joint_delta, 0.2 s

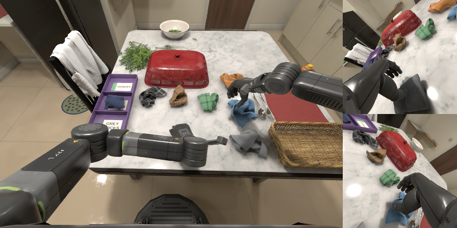R joints 86 62 -98 103 65 -45 32, 513 -273 160, 0 0 -100, 94 34 0, 40, tips 15 20 124, 21 74 125, 4 74 125, -12 75 122, -28 77 109. L joints 54 6 -94 103 10 -107 105, 377 -53 58, 12 3 -99, -96 -23 -13, 49, tips 15 -15 125, 21 -78 126, 4 -79 126, -12 -79 121, -28 -81 110. Torso joints 321. Base. Head 0 52. Camera 78 -2 644, 60 0 -80, 0 -100 0

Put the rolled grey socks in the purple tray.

R500500500500500500500501t500500500i500500500m500500500r500500500l500499500 L501504512513516496491507t500503500i500497500m500497500r500497500l500497500 B500500500 E499499
